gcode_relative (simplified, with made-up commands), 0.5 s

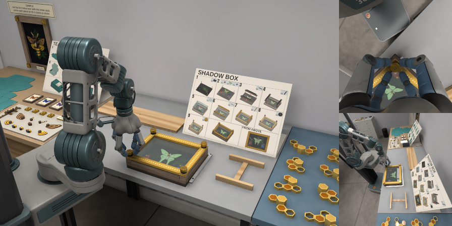R 323 -43 84, 0 -1 -100, 97 25 0, 36, tips 0 -28 157, 27 0 157, 0 27 157, -27 0 157. Base. Camera -345 -940 846, 62 62 -48, 69 -72 -4

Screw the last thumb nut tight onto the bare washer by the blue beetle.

G91 G1 X-0.7 Y0.2 Z-7.1 A0.0 B0.0 C0.0 S32.1
M100 (thumb) 0.0 4.2 -0.1
M100 (index) -4.2 0.0 -0.2
M100 (middle) 0.0 -5.4 -0.3
M100 (ring) 5.4 0.0 -0.1
